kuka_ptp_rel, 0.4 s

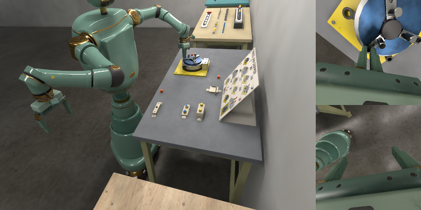R joints 83 17 77 118 38 139 -7, 162 -579 274, 0 0 -100, 0 -100 0, 110. L joints 38 86 -55 111 103 -85 93, 341 460 103, 0 0 -100, 68 -73 0, 9. Torso joints 418. Base. Camera 855 -909 805, -40 67 -63, 89 44 -10

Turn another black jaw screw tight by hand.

L: PTP_REL {A1 -1.42, A2 0.02, A3 1.47, A4 -0.15, A5 0.07, A6 0.11, A7 -51.95}
L: GRIP(0.0)
